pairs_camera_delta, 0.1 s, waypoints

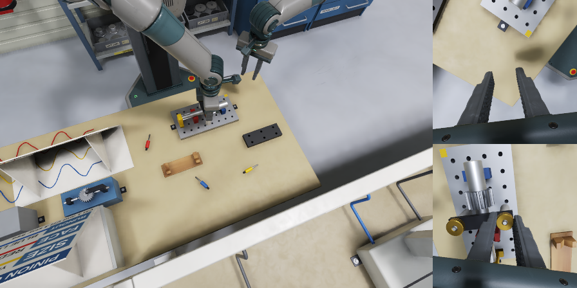R -29 -115 960, -6 37 93, 11 92 -36, 26. L 128 -274 978, -5 37 93, -89 -44 12, 36. Camera 942, 6 -38 -93

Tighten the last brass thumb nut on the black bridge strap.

R: position x=+0 y=+0 z=+0 rotation rx=+0.3 ry=-0.4 rz=-0.6 grip=-26 | L: position x=+0 y=+0 z=-1 rotation rx=-0.2 ry=+0.1 rz=+0.3
